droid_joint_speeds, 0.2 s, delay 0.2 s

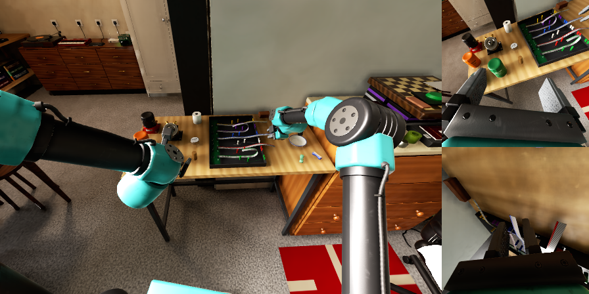R joints -7 54 78 -1 18 77, 826 -135 890, 50 35 -79, -80 -17 -58, 26. L joints -20 3 146 48 -41 109, 433 225 1071, 89 3 -46, -15 -92 -36, 94. Camera 51 12 1505, 71 11 -69, 15 -99 0

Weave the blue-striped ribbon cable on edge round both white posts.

[0.00, 0.06, -0.07, 0.00, 0.00, 0.00, 0.73, 0.00, 0.00, 0.00, 0.00, 0.00, 0.00, 0.00]
